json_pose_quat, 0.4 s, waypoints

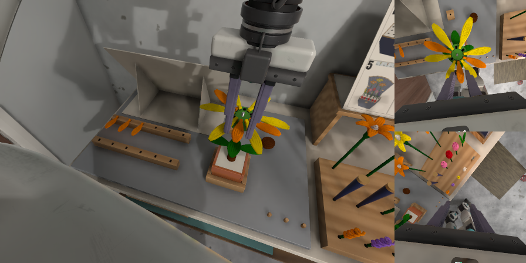R 335 -300 1103, 0 0 -100, -77 -64 0, 63. L 383 77 1058, -10 -1 -99, 15 -99 0, 31. Base. Head 28 50. Camera 138 36 1332, 56 30 -77, 47 -88 0
{"right": {"position": [0.335, -0.300, 1.103], "rotation": [0.001, 0.906, -0.424, -0.001], "gripper": 0.063}, "left": {"position": [0.383, 0.077, 1.058], "rotation": [0.003, 0.996, 0.074, -0.052], "gripper": 0.031}, "base": [0.000, 0.000, 0.000], "head": [0.495, 0.878]}

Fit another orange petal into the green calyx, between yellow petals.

{"right": {"position": [0.335, -0.301, 1.103], "rotation": [0.001, 0.907, -0.421, 0.003]}, "left": {"position": [0.384, 0.089, 1.080], "rotation": [0.003, 0.996, 0.078, -0.052]}, "head": [0.486, 0.879]}
